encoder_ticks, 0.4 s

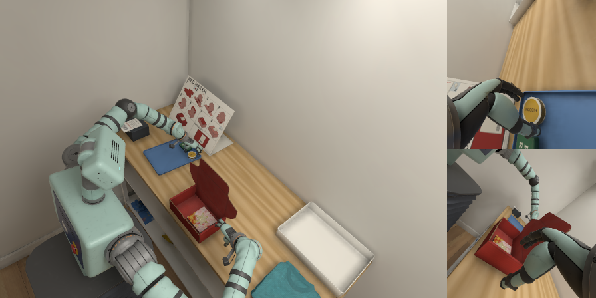R joints 16 74 -3 114 142 -74 -36, 408 -263 951, 7 33 -94, 19 92 34, 70, tips 13 -2 104, 18 80 106, 4 81 105. L joints 103 53 -132 72 -16 15 111, 647 266 834, 12 13 -98, -71 71 0, 60, tips 13 -3 105, 18 -75 105, 3 -76 105. Torso joints 216. Base. Camera -47 -635 2012, 51 49 -70, 76 -64 11
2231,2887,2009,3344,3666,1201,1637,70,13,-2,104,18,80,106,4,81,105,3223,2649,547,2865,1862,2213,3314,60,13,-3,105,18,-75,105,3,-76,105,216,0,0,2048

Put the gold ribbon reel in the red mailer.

2231,2886,2009,3344,3667,1201,1636,70,13,-2,104,18,80,106,4,81,105,3189,2640,567,2845,1864,2206,3301,62,12,-2,105,18,-77,105,3,-77,105,216,0,0,2048
